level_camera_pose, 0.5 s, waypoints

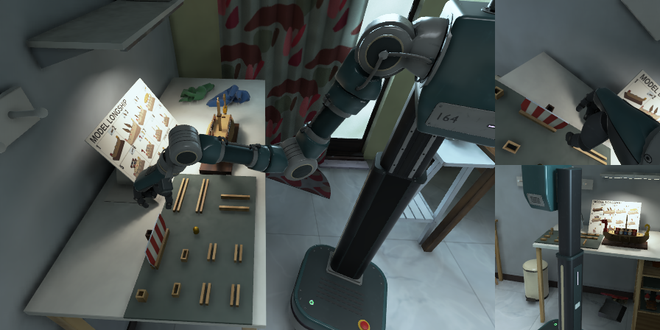R -242 548 449, 0 100 -1, -100 0 6, 30, tips 15 16 124, 15 78 125, 6 44 74, -10 41 66, -21 39 60. Base. Camera 695, 1 67 75, 100 -1 0
R440637362500600499400500506030t500500500i500500500m500500500r500500500l500500500 B500500500

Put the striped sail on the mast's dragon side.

R435644349500600499400500505029i499500500m500500501l501500500
